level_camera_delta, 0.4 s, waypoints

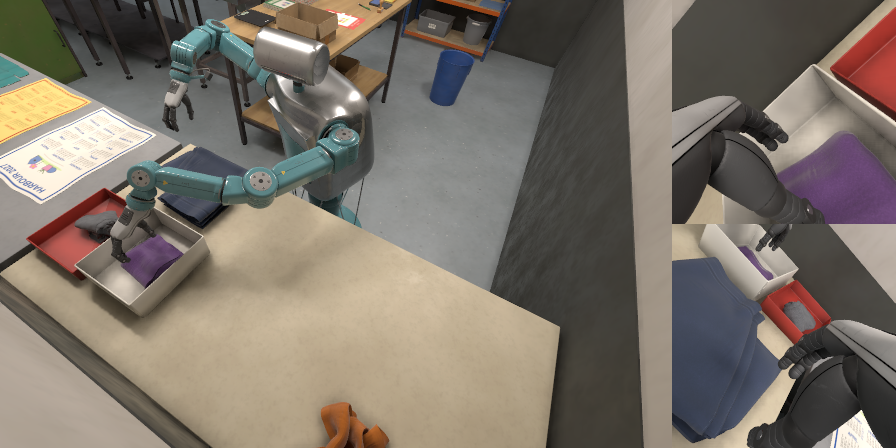R -504 711 993, -1 100 -3, -40 -4 -92, 67, tips 15 6 124, 22 88 125, 4 88 126. L -504 778 501, -1 100 0, 50 0 87, 78, tips 15 -1 126, 21 -94 127, 4 -95 125. Base. Camera 1684, 6 79 61, 100 -7 0

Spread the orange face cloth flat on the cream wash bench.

R500500500500500500501t500500500i500499500m500500500 L503476501500500500495t500493500i500504500m500504500
